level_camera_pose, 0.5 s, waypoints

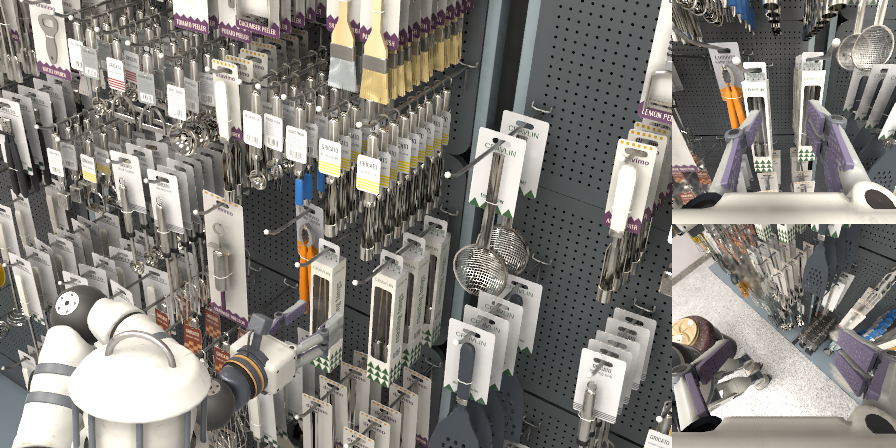R 174 920 760, -19 73 65, 98 14 14, 120. L -5 888 1110, 60 0 80, 80 0 -60, 58. Camera 2050, 2 54 84, 100 -3 0
R543730440481573565598514514120 L499722527560500580580500440058

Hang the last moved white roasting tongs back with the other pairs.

R543730440481573565598514513120 L497724548559500581581501441058
